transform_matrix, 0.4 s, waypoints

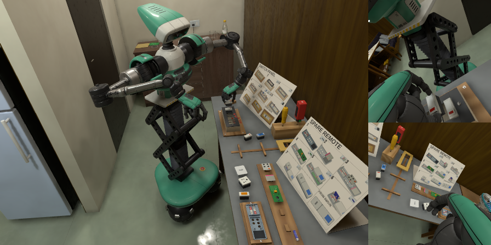R 412 -251 316, 1 0 -100, 91 41 1, 66, tips 16 6 125, 23 87 126, 6 87 126, -10 40 66, -21 39 60. L 283 227 131, -2 -1 -100, 70 71 -2, 25, tips 16 -19 124, 16 -73 125, 6 -45 63, -10 -42 56, -22 -42 51. Base. Camera 1116 -1014 993, -59 58 -56, 74 66 -10
right matrix: -0.412 0.911 0.006 0.412 0.911 0.412 -0.001 -0.251 -0.004 0.005 -1.000 0.316; gripper: 0.066; thumb: 0.016 0.006 0.125; index: 0.023 0.087 0.126; middle: 0.006 0.087 0.126; ring: -0.010 0.040 0.066; little: -0.021 0.039 0.060
left matrix: -0.711 0.702 -0.021 0.283 0.703 0.711 -0.013 0.227 0.006 -0.024 -1.000 0.131; gripper: 0.025; thumb: 0.016 -0.019 0.124; index: 0.016 -0.073 0.125; middle: 0.006 -0.045 0.063; ring: -0.010 -0.042 0.056; little: -0.022 -0.042 0.051
base: 0.000 0.000 0.000

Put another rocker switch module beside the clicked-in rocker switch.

right matrix: -0.412 0.911 0.006 0.412 0.911 0.412 -0.001 -0.252 -0.003 0.005 -1.000 0.316
left matrix: -0.712 0.702 -0.020 0.282 0.703 0.711 -0.011 0.226 0.006 -0.022 -1.000 0.132; gripper: 0.009; thumb: 0.018 -0.048 0.116; index: 0.019 -0.044 0.116
base: 0.000 0.010 -0.055
